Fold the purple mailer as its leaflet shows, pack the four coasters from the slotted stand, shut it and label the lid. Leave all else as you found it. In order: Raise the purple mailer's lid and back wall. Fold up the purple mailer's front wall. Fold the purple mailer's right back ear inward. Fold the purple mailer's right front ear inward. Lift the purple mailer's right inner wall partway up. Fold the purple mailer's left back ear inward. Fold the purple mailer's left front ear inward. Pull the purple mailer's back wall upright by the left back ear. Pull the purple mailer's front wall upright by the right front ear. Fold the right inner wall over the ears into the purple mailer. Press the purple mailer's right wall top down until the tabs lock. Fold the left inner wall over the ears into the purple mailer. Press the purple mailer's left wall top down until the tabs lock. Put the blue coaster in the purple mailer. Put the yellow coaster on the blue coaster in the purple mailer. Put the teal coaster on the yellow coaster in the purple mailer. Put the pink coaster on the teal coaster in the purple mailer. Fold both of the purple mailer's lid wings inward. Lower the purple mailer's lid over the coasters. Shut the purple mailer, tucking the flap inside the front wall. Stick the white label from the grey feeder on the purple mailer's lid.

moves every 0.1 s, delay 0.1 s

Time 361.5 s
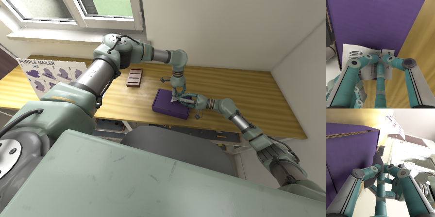C559 R528635347408518535496407537000t500493647i506505646m494505646e608614261 L524643362511599488457516589010t500513647i512493647m489493646e457559342 E515559

R498500493487505509500 L501492501506513484500t500491496i489506494m511507494
R498500494487505510500 L502492500506513485500t500489494i486508491m514508492
R498500494487505510500e501503496 L501494500504509489500t500502501i502499502m497498502
R498500495487505510500e501503496 Lt500501501i500499501m499499501
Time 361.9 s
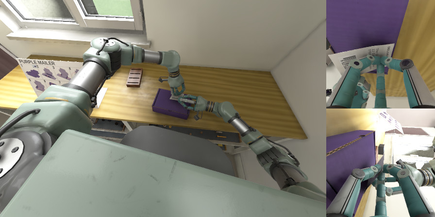C559 R528635345408513538509415551000t500493647i506505646m494505646e608616258 L526640363527596492475516596000t500508644i506497644m494497644e448562342 E515559

R499502495491503507500e500502497 L499501499t500502502i502498502m498498502
R499502497e497503499 L500504497t500497499i497502498m503502498
R499502498e496502501 L499507497t500501501i502499502m498499502
R499501499500500500500i489489492m511492492e497502502 L499508497
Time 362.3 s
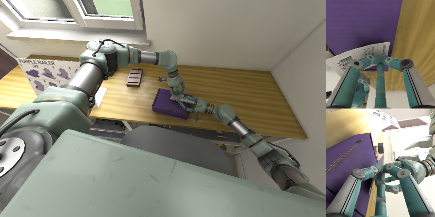C559 R528636344409510540517421559000t500493647i506505646m494505646e608616257 L526641363530595492477515596001t500509646i507496645m493496645e447563342 E515559

Re498501502 L499505498
L499502498i501499500
hold
hold
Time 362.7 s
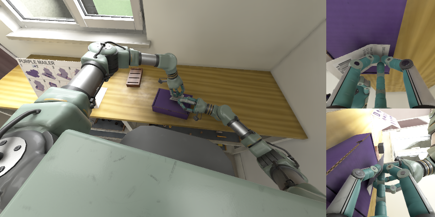C559 R528636344409510540517421559000t500493647i506505646m494505646e608616256 L526643363530595492477515596005t500510647i510495647m490495647e447564341 E515559

R498498498500499500500 L499497499
R497498497500498500500 L500495499
R497498496500497500500
R497498496
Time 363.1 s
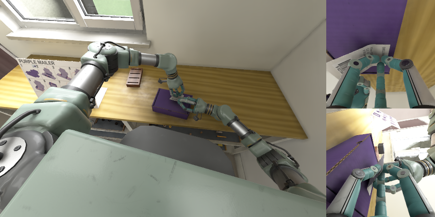C559 R527636344408510539516421559000t500493647i506505646m494505646e608616257 L526642363530595492477516596006t500511647i510494647m490495647e447563342 E515559

R498499497500498500500 L499500498
L499502498
hold
R499498499 L499501499
